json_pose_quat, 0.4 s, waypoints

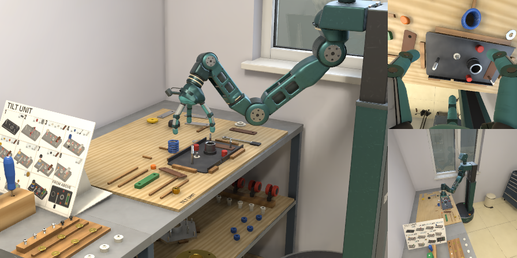R 472 304 924, 0 0 -100, -35 -94 1, 137, tips 0 -75 153, 67 39 153, -68 39 153. Base. Camera -613 2077 1629, 49 -81 -33, -85 -52 0
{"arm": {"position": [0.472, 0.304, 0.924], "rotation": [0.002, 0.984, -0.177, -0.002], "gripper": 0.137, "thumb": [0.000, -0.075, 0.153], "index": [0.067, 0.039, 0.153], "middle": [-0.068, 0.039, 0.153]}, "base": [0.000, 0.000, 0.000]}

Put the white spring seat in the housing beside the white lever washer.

{"arm": {"position": [0.515, 0.219, 0.913], "rotation": [0.001, 0.963, -0.269, -0.003], "gripper": 0.109, "thumb": [0.000, -0.066, 0.153], "index": [0.052, 0.030, 0.153], "middle": [-0.052, 0.030, 0.153]}}
